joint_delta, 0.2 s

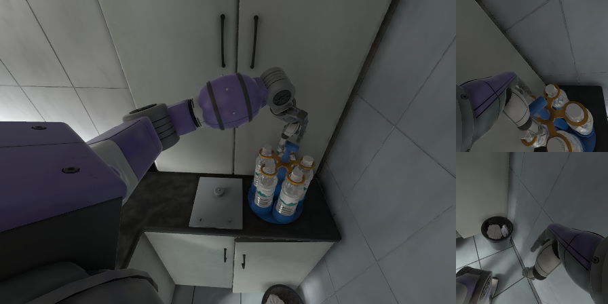R joints -22 27 -25 76 -19 -15 74, 116 -227 605, -14 24 -96, 95 -25 -20, 25, tips 15 19 125, 15 75 126, 7 44 74, -10 40 66. L joints 71 46 -57 94 56 -73 28, 547 201 1089, -2 2 -100, -97 23 3, 52, tips 16 -1 125, 15 -92 126, 6 -43 74, -10 -40 66. Torso joints 541. Base. Head 40 40. Camera 66 55 1445, 59 49 -64, 64 -77 0

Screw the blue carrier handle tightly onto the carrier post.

Rt500500500i500500500m500500500r500500499 L499503501504500500501501t500500500i500500500m500500500r500500500 B500500500
